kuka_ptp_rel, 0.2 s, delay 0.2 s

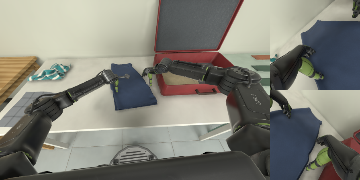R joints 79 38 -96 81 68 -41 34, 599 -148 48, -4 9 -100, 93 36 0, 95, tips 15 -8 124, 21 102 125, 4 102 125, -13 103 122, -28 102 104. L joints 60 24 -74 83 30 -70 63, 590 83 18, 1 -1 -100, -100 -3 -1, 86, tips 16 4 125, 21 -97 126, 5 -98 125, -12 -92 122, -27 -93 108. Torso joints 371. Base. Head -6 52. Camera 98 -9 573, 62 -6 -79, -10 -100 0

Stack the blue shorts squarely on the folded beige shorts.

R: PTP_REL {A1 -0.04, A2 -0.22, A3 -0.10, A4 0.13, A5 -0.98, A6 -0.13, A7 0.99}
R: GRIP(95.5)
L: GRIP(85.0)
